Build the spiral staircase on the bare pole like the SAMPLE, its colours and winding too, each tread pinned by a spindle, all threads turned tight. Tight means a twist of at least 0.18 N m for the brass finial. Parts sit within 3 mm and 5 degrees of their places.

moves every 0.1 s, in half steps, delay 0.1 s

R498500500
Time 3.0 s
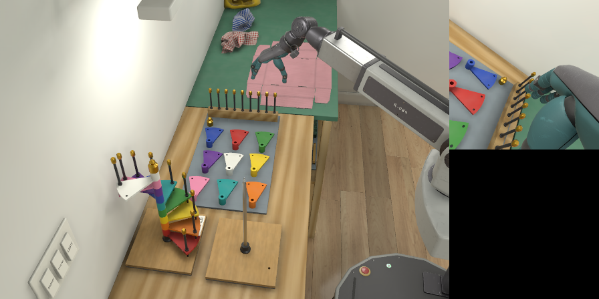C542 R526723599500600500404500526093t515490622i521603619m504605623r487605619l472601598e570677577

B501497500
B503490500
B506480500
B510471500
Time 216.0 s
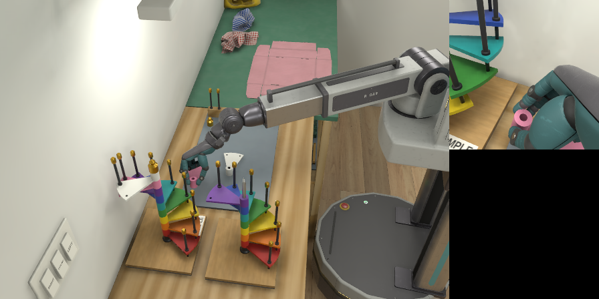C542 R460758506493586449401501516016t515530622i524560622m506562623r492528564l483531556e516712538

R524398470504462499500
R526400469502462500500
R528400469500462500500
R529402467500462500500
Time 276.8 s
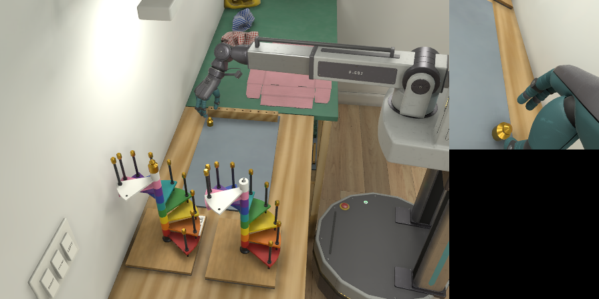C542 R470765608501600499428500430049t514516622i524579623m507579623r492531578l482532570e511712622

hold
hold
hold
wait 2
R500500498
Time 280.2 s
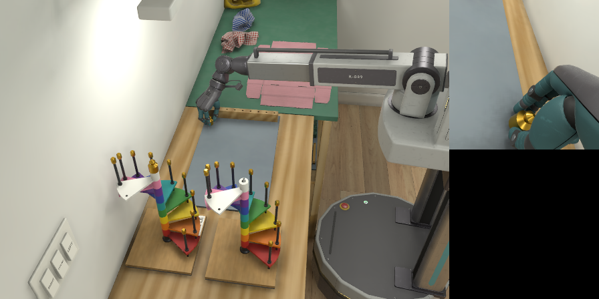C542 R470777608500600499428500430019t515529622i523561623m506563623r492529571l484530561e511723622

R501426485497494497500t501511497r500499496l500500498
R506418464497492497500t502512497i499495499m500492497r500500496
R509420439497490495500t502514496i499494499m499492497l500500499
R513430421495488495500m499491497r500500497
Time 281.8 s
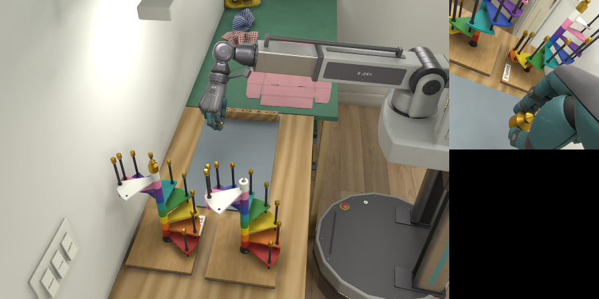C542 R483728539509600497457501410018t515529622i523561622m506563623r492529564l483531556e512683571

R523456404498488500500
R523454404498488500500
R522454407498486500500
R520452407498486500500
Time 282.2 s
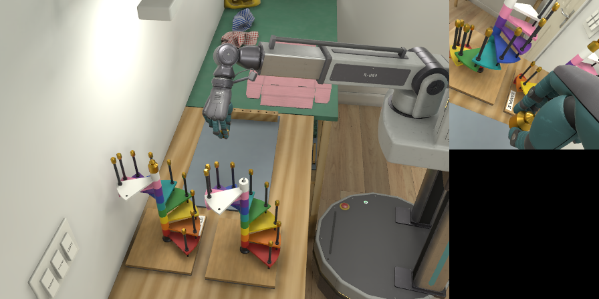C542 R488718518508600498466501406018t515529622i523561622m506563623r492529564l483531556e514675553

R522452407500486502500
R522452407500486502500
R522452407498486502500
R519452405498488502500
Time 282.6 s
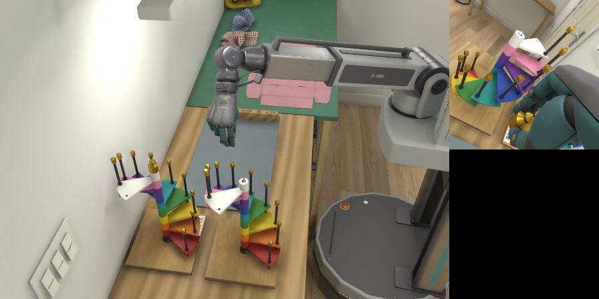C542 R492709499507600499475501403018t515529622i523561622m506563623r492529564l483531556e516666535

R519452405498486502500
R519456405498486502500
R521460403499484504500
R521468403499482504500
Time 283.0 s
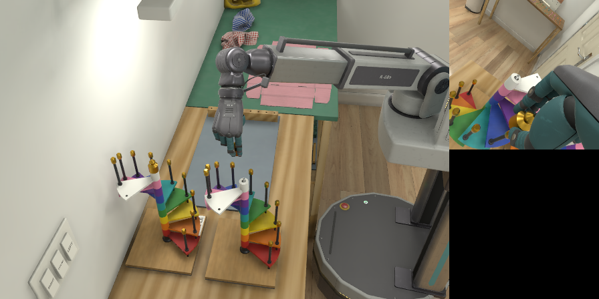C542 R498698475505600500486501401018t515529622i523561622m506563623r492529564l483531556e517657516

R518480406499482504500
R514496427499486504500
R510508453498488502500
R504506481
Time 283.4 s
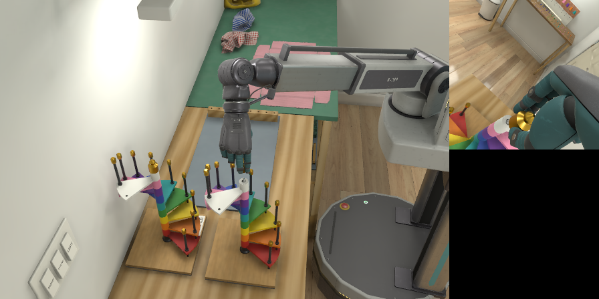C542 R501695457501600501498501400018t515529622i523561622m506563623r492529564l483531556e518652498

R499502496498498500500
hold
hold
hold
hold
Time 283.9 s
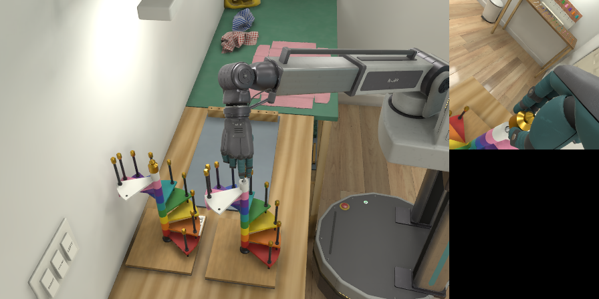C542 R502696455501600500501500400018t515529622i523561622m506563623r492529564l483531556e518654496

R499498504t502514496m500491496
R497498507
hold
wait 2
R500510500498500500500
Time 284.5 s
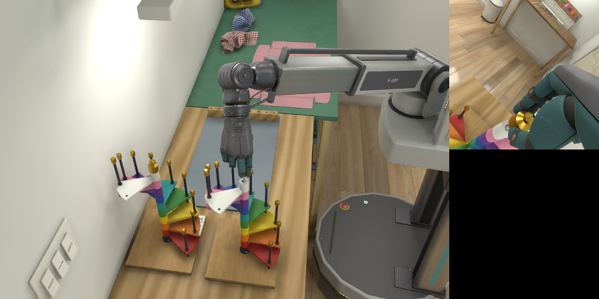C542 R501696456501600500500500400018t515529622i523560622m507562623r492529564l483531556e517654496

R500520500
R498522500498500500500
R498518500
R498516502
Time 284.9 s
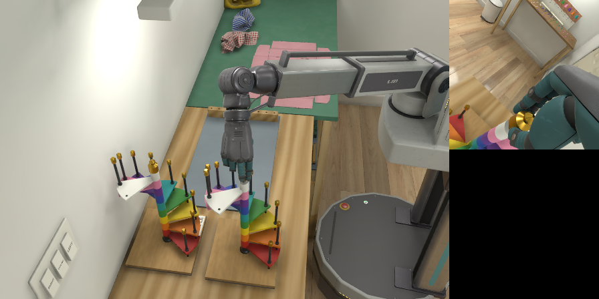C542 R501700455501600499501499400018t515529622i523560622m507562623r492529564l483531556e518657496

R498512502
R498508502
hold
hold
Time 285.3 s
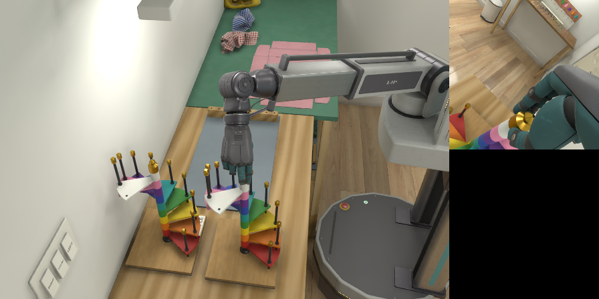C542 R501702455501600499500499400018t515528622i523560622m507562623r492529564l483531556e518659496

R498502502500528498500
R498502500500558498500
R496502501500584500500
R496502501500602502500
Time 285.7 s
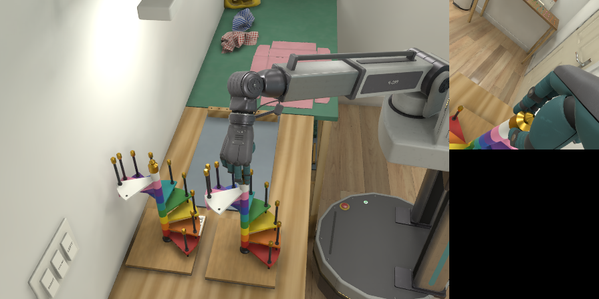C542 R501702455501600499472499404017t515528622i523560622m507562622r492529564l483531556e523659497

R497502503500610502500
R497502503498612502500
R497502505500614502500
R495502505500614502500
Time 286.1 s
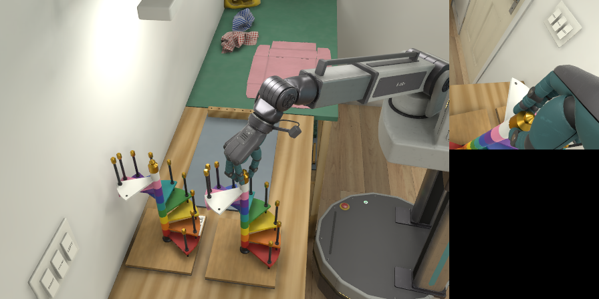C542 R501702455500600499416500445017t514528622i523560622m507562623r492529564l483531556e540660489

R495502505500612502500
R497502507500612502500
R497502507502614500500
R497502507502610500500
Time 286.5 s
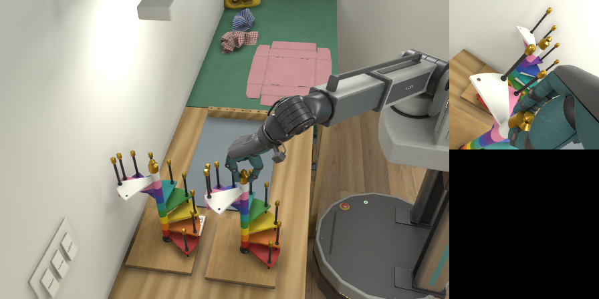C542 R500702455499600499406499535017t515529622i523560622m507562623r492529564l483531556e545660470

R499500506502590500500
R499500506502566500500
R499500506502536500500
R499500504502514500500
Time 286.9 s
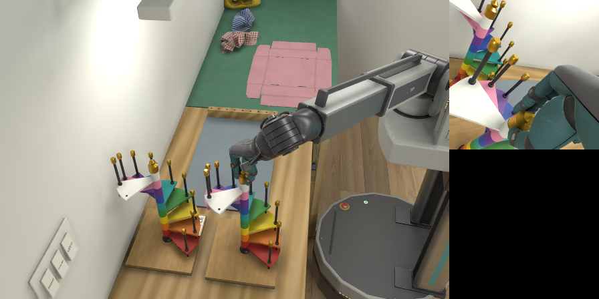C542 R500702456498600500442499581018t515529622i523560622m507562622r492529564l483531556e537659455

hold
hold
R499502504500494500500t501511497i500497499m499494498
R499502504500484500500t500504499i500499500m500498499r500500499
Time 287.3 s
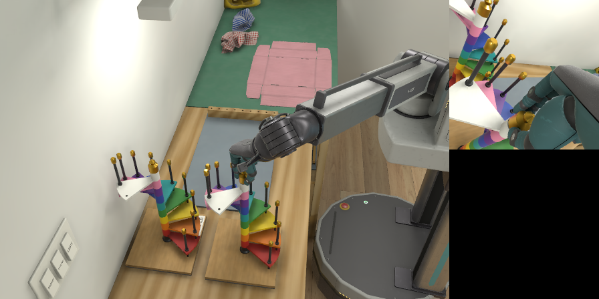C542 R500702456498600501444498583018t515529622i523560622m507562622r492529564l483531556e536659453

R499502504500464500500t500499500i500501500m500501500r500499500
R499502504500442500500r499500500
R500500502500418498500i500501500m500501500r500501500
R500500502500398498500t499500500m500501500r500501500
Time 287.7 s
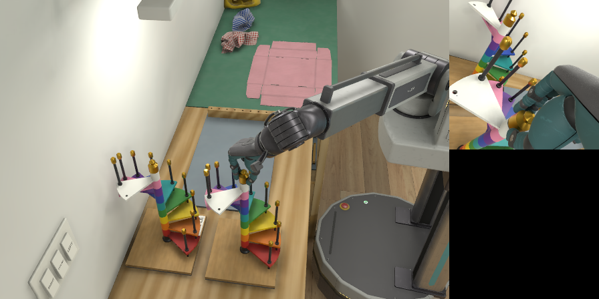C542 R500703456499600501420499560021t516526622i524562623m506563623r492529564l483531556e541659459

R500498502498388500500t499498500i499503500m500503500
R502498502498386500500t499496500i500507500m500506500r500500503l500500503
R502496502498386500500t500497500i500508500r499501507l500500505
R500496502498386498500t500499500i500505500l500501510
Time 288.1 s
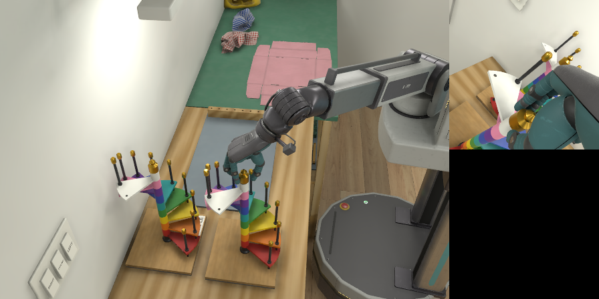C542 R501703455501600500402501482028t515524622i523567623m507568623r492529566l483531558e545660478

R499496504498386498500t500501500i500502500r499500503l500501506
R499498504498386500500r500501503
R499498504498386500500r500501503l500501502
R499498504498390498500r500501503l500501503
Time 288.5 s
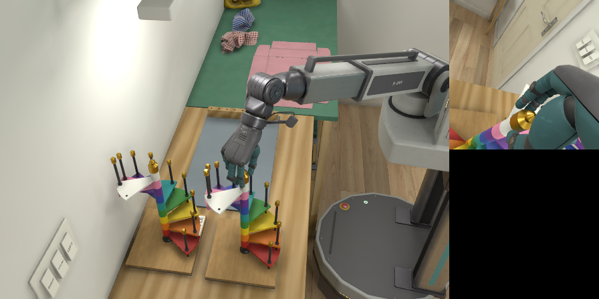C542 R501703455501600501448502414031t515524622i523570623m507570623r492530573l482531565e534659494

R499498504498410498500r500501503
R499498504496434499500l500501502
R498498502498464498500r500500502l500501502
Rl500500503
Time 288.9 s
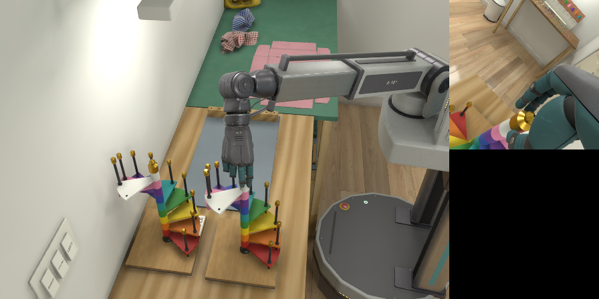C542 R501703455500600500505500400031t515524622i523570623m507570623r492532576l482532568e518659496

Rl500500503
Rl500500501
Rt500503500i500498500m500499500l500500501
Rt500506500i500494500m500495500
Rt500506500
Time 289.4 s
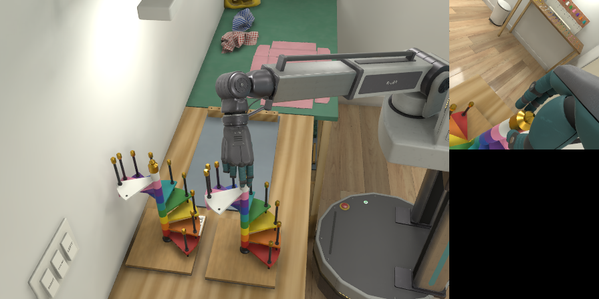C542 R501702455501600500507500400028t515526622i523569623m507569623r492531578l482532570e516659496

Rt500501499i500494499m500495500
Ri500494499m500495500
Rm500498500
Rt500504499i500501500
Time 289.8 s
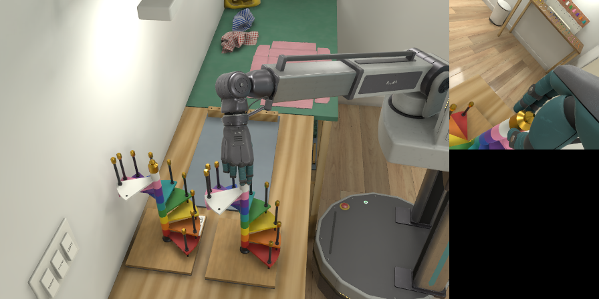C542 R501703455501600500507500400021t515527622i524562623m507564623r492531578l482532570e516659496

R499498504t500509498i500501500m500498499r500499498l501500499
Rt501514497i499498500m499496498r500499496l501499496
Rt501513496i499495499m499494497l502499496
R498498502500504500500i499494499m500493498r500499496l502499496
R498498500500526500500m500493498r500499496l502500496
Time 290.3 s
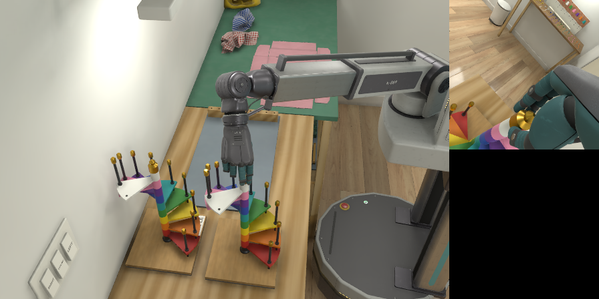C542 R501702456501600500507500400019t516529622i523562623m506564623r492531575l482531567e516659496

R498498500500554500500t500508498i500497499m500495498r500499496l501499496
R498500502500576500500t500509498r500499496l501499496
R498498502500590500500t501510497r500499496l500499496
R497498503500596502500t501511497i499497499m500494498r500499496
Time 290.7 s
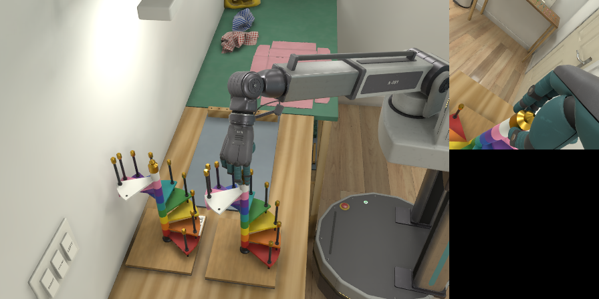C542 R501703455501600500471501404019t515529622i524562623m506564623r492529571l484530562e525659496

R497498503500598502500t502512497i499496499r500499496
R497498503500598502500i499495499r500499496l500501498
R497498503500598502500m499492497r500500496
R497498503500598502500
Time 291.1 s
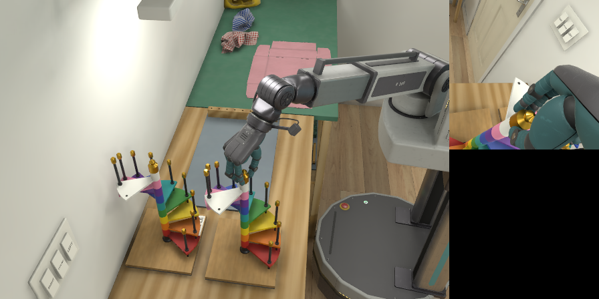C542 R501703455501600500415501447019t515530622i524562622m507564623r492528567l483530558e541660489

R495498503500598500500
R495498505500598500500
R497498505502598500500m500493498r500501498
R497498505502598500500
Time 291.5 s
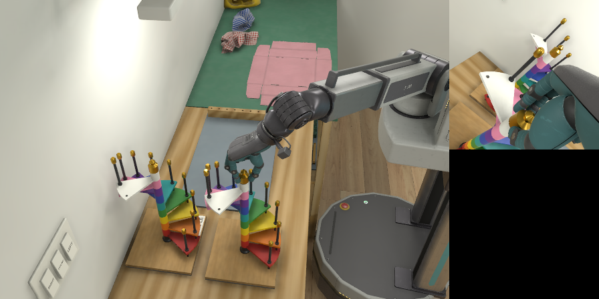C542 R501703455500600499402501518018t515530622i524562623m506564623r492528565l483531557e545659472

R497498505500594500500
R497498505500580500500
R497498505502560500500
R499498504502534500500
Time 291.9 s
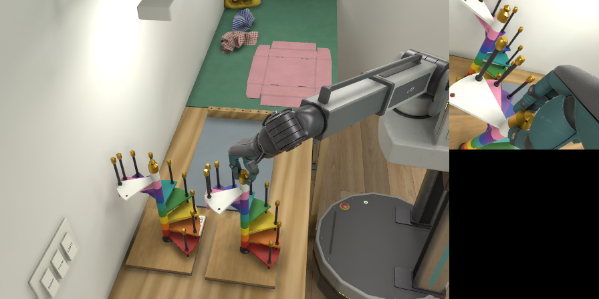C542 R500702455499600499435500576018t516529622i524562623m506563623r493529564l483531557e538659456

Rt501510497i499496500m500495498l501500500
Rt501508497i499497499m500496498
Rt500510497m500495498
Rt500508497m500496498
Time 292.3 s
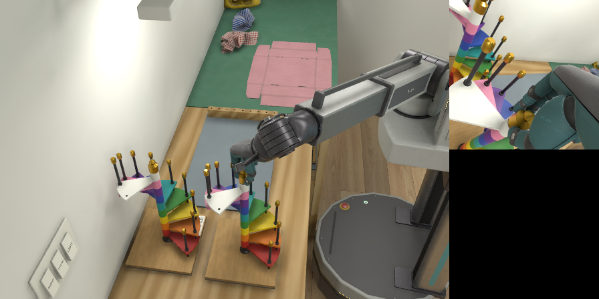C542 R500702455499600500447499585019t516529622i524562623m507564623r493529564l483531556e535658453

R499498504500492500500t500503500i500499500m500499500
R499498504500484500500t501500500i500501500m500501500r500500501l500500501
R498498502500464498500t500499500r500500501l500500501
R498500502500440498500i500501500m500501500r500500499l500500501
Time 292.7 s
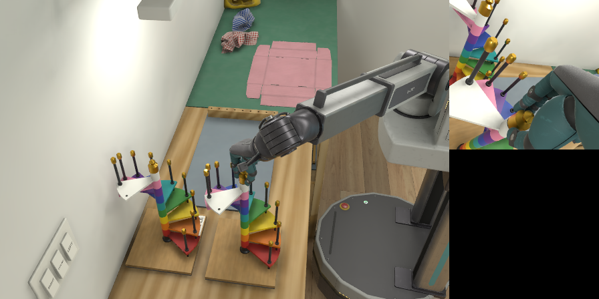C542 R500702456499600501441499580021t516527623i524563623m507564623r493529565l483531557e536659454

R498500502498414500500i500501500m500501500r500500499l500500499
R500500500498394500500t499498500i500504500m500503500
R500500500498386500500t499496500i500506500m500505500r500500503l500500504
R500500500498384500500t499497500r499501506l500500505
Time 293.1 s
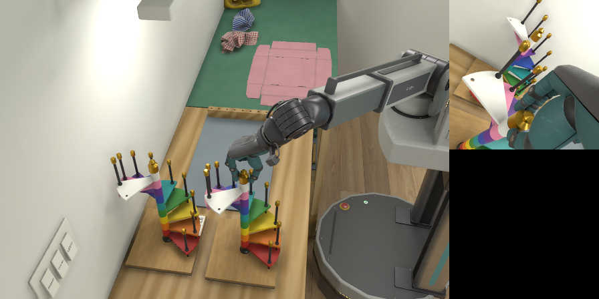C542 R501703455501600501404501527025t516526622i524566623m507567623r493529564l483531556e544659467

R500498502498384500500t500499500i500503500l500501509
R500498502496384501500l500500505
R501498504496384501500r499501503l500500506
R499498504496384501500t500501500r500501503l500500505
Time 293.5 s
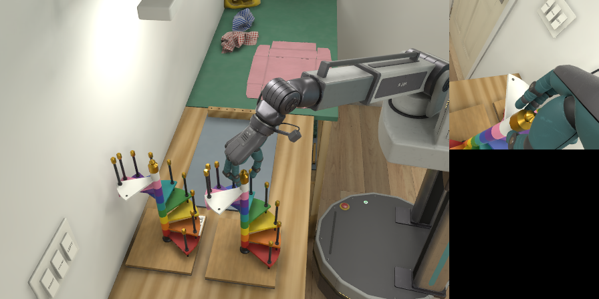C542 R501703455501600501417502445031t515524622i524569623m507570623r492530571l482531564e542660487

R499498504498384500500r500501503
R498498502496388499500r500501503
R498496502496408499500l500501502
R497496505496434499500r500500502l500501502
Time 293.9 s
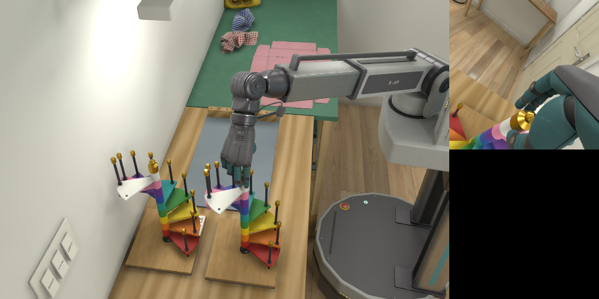C542 R501703455501600501484501401030t515525622i524570623m507570623r492531576l482531568e525659496

R499498504498464498500
R498500502r500500501l500501502
R498500502500498500500
hold
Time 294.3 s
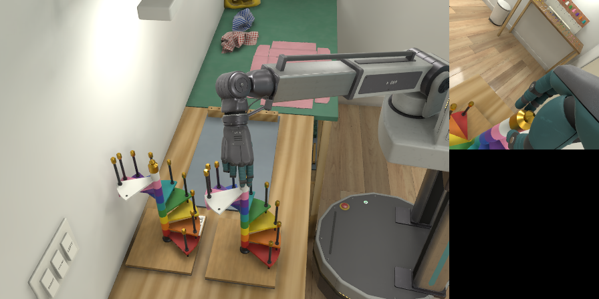C542 R501703456501600500507500400030t515525622i524570623m507570623r492532578l481532570e516659496

Rt500503500i500498500m500498500
Rt500506500i500494500m500494500
Rt500506500
Rt499506500i500494500m500494500
Rt499501499i500494499m500499499
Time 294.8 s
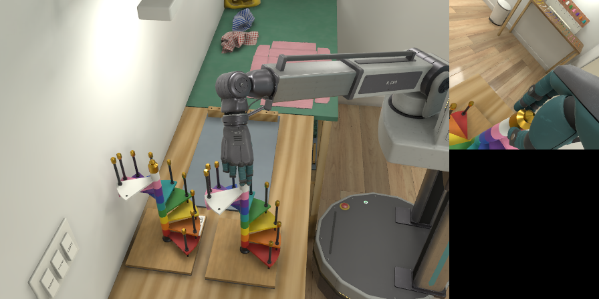C542 R501703456501600500507500400021t515529623i524564623m507566623r492532578l481532571e516659496

Ri500494499
Rt500507498i499498500m499496499l501500500
Rt501512497i499498500m499493499r500499497l501500498
R498498502500504500500t501513497r500499496l502499496
R498498500500526500500t501511497i499496499m500494498r500499496
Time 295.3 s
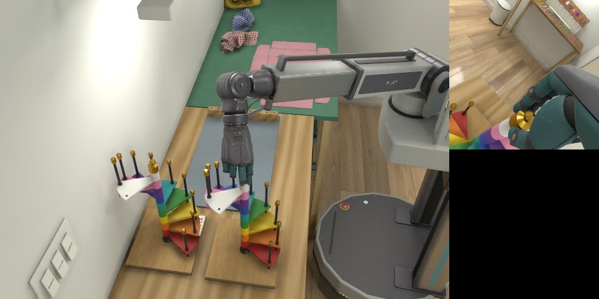C542 R501703456501600500507500400019t515530622i524562623m506565623r492531577l482532570e516659496

R498500500500554500500r500499496l502499496
R498500500500576500500t501512496r500499496l502500496
R498498500500590500500t501513496i499496499m500494497r500499496l501499496
R498498500498596502500t501514495i499495499m500493497r500499496l501499496
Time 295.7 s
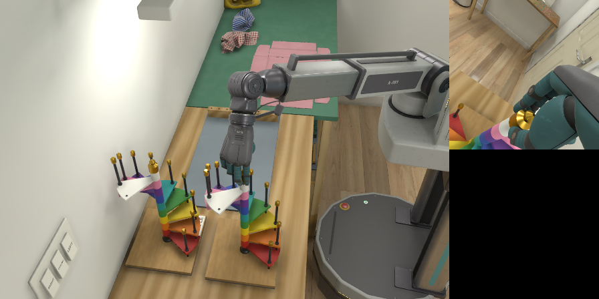C542 R501703455501600501471501404018t515530622i524562623m506564623r492530573l483531564e525659496

R496498501498598502500t501515495r500499496l501499496
R497498503500598502500r500499496
R497498503500596500500r500499496l500501498
R497498503500598500500r500500496
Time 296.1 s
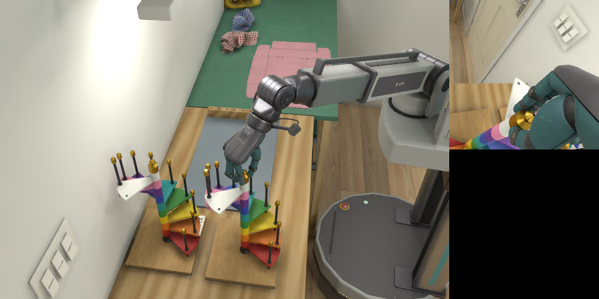C542 R501703455501600500415501448018t515530622i524562623m506564623r492529568l484530559e541660489

R497498503502598502500
R497498503502598502500r499500497l500501499
R497498503502598500500
R497498505502598500500
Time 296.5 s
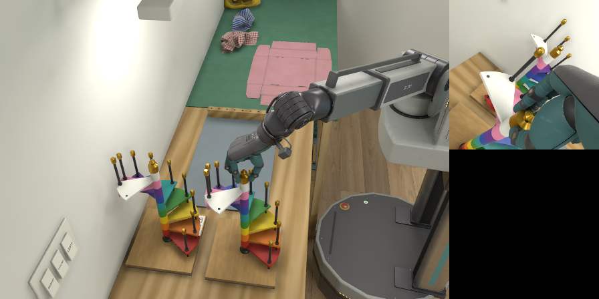C542 R501703455500600499400500508018t514530622i524562623m507565623r492529566l483531558e546660472

R497498505502596500500
R497498505502582500500
R497498505502562498500
R497498505502534498500
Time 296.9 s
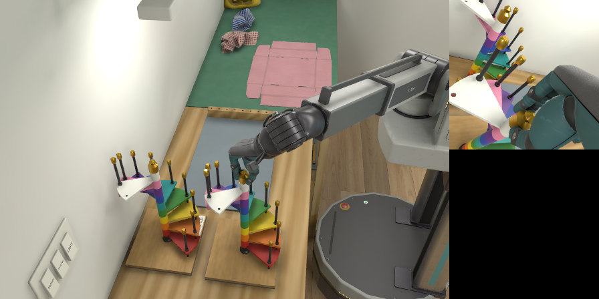C542 R500703455499600499430500571018t514530622i524561623m507565623r492528564l483531557e538659456

R499498504502512498500
hold
hold
R499498504500494500500t502511497i499496499m500494498
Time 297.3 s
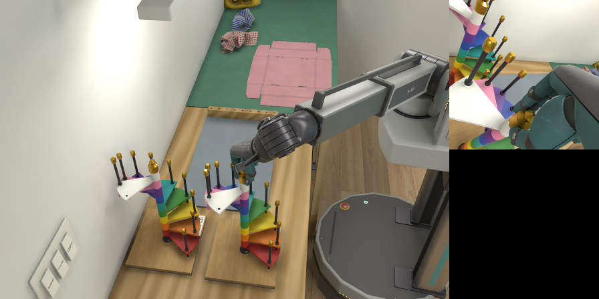C542 R500703455499600500447500585018t514530622i524561623m507565623r492528564l483531557e535659453

R499498504500484500500t501504499i500499500m500498499
R499498504500464500500t499500500i500501500m500501500r500500501
R498498502500442498500t499499500r500500501
R498498502500416498500m500501500r500500499
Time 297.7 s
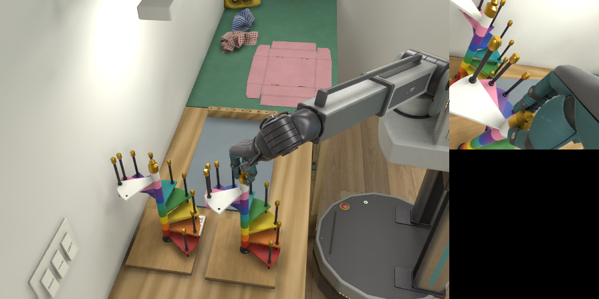C542 R500703455499600500440500580019t516529623i524562623m507565623r492528564l483531557e538659455

R500500500500396500500t499499499i500501500m500502500r500500499
R500502502498386500500t499497499i500503500m500504500
R500500502498384500500t499495499i500510500m500505500r500500503l500500504
R500498502498384500500t500497500i500507500m500503500r500501506
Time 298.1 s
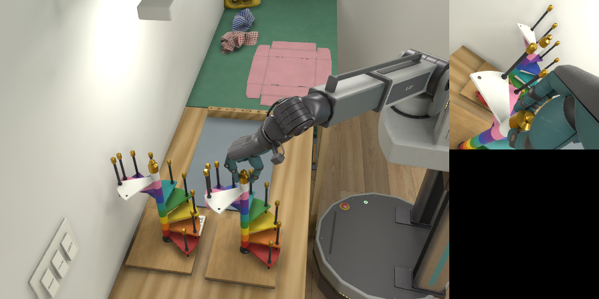C542 R500703455501600500401501516024t515527622i524564623m507568623r492528565l483531557e545659472

R500500502498386500500t500499500i500504500l500500509
R501500504498386500500l500499507
R501498504496384499500t500501500i500499500r500501503l500501507
R501498504496384499500r500501503l500502506
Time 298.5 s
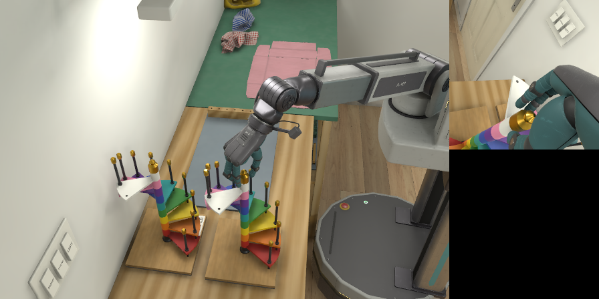C542 R501703455501600502417501444032t515524622i524571623m507571623r492529571l482531563e539660490

R498498502498388498500r499501503l500502504
R498498502498410498500r499501503
R498498502498434498500r499501503l500501502
R499500504498464498500
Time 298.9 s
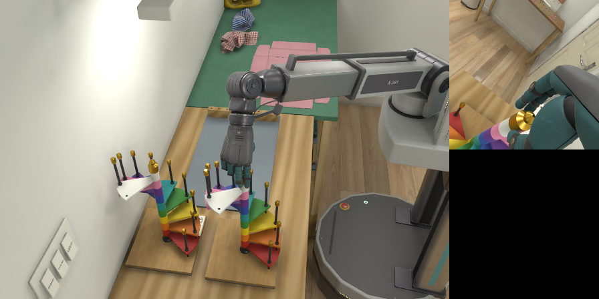C542 R501703455500600501491501400031t515525622i524570623m507571623r491531576l481532569e521659496

Rr500500501l501500501
R498498502500498498500
hold
Rt500502500i500496500m500497500
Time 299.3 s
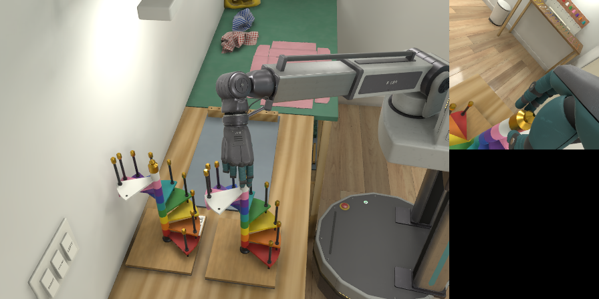C542 R501703455500600500507500400031t515525622i524570623m507571623r491531578l481532571e516659496

R500500502t500505500i500493500m500494500
Ri500493500m500494500
Rt500505500i500493499m500494500
Rt500499500i500494499m500494500
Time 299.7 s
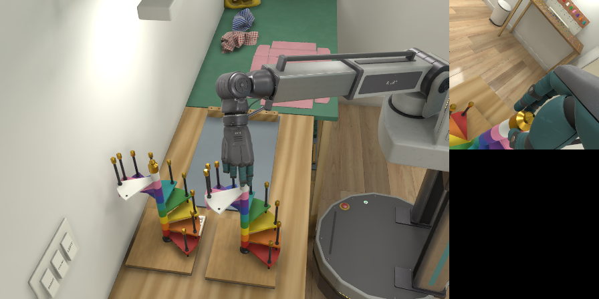C542 R501703455500600500507500400022t515528622i524564623m507565623r491531578l482532571e516659496

Ri500495499m500499500
Rt501504499i499500500m500498499
Rt501511497i499499500m499496498r500499497l501500498
Rt502514496i499497499m499494497r500499496l502499496
